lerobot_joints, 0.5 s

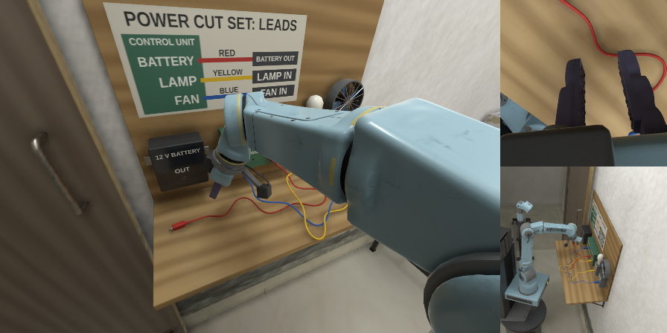R joints 32 -7 60 102 3 76 -79, 366 270 976, 12 39 -91, 98 -21 4, 26. Torso joints 249. Base. Head 1 32. Camera 29 186 1258, 85 1 -53, 1 -100 0
{"j1.pos": 32.3, "j2.pos": -6.5, "j3.pos": 60.5, "j4.pos": 102.4, "j5.pos": 3.2, "j6.pos": 76.3, "j7.pos": -78.8, "grip.pos": 36, "t1.pos": 248.7, "forward.pos": 0.0, "left.pos": 0.0, "turn_left.pos": 0.0, "pan.pos": 0.8, "tilt.pos": 32.3}

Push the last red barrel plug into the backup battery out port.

{"j1.pos": 23.2, "j2.pos": 4.8, "j3.pos": 65.8, "j4.pos": 101.3, "j5.pos": -6.8, "j6.pos": 80.1, "j7.pos": -94.5, "grip.pos": 36, "t1.pos": 248.7, "forward.pos": 0.0, "left.pos": -0.1, "turn_left.pos": 0.0, "pan.pos": 0.7, "tilt.pos": 32.3}
